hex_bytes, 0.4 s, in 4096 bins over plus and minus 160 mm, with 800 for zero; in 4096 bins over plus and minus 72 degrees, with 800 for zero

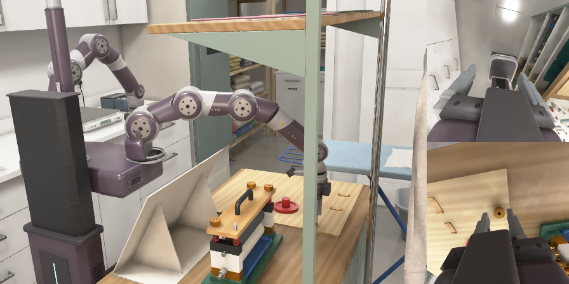R 305 644 1280, 1 100 1, -45 1 -89, 40. L -344 515 1788, 0 100 0, 89 0 -46, 94. Base. Camera 693, -1 28 96, 100 5 0

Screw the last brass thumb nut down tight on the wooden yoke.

7C88178B980080080091B800800800800800800000800800800
